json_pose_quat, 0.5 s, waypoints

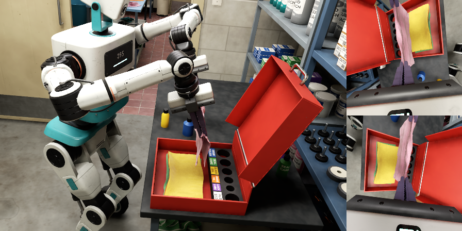R 568 -190 234, 29 27 -92, 87 34 37, 2. L 493 -2 235, 39 0 -92, -87 -34 -37, 2. Base. Camera 766 -1006 780, -30 81 -51, 91 39 9
{"right": {"position": [0.568, -0.190, 0.234], "rotation": [0.049, 0.542, 0.816, 0.196], "gripper": 0.002}, "left": {"position": [0.493, -0.002, 0.235], "rotation": [0.116, -0.801, 0.564, -0.164], "gripper": 0.002}, "base": [0.000, 0.000, 0.000]}

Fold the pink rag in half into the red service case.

{"right": {"position": [0.615, -0.226, 0.209], "rotation": [0.087, 0.525, 0.811, 0.244], "gripper": 0.001}, "left": {"position": [0.538, -0.038, 0.209], "rotation": [0.165, -0.790, 0.555, -0.202]}}
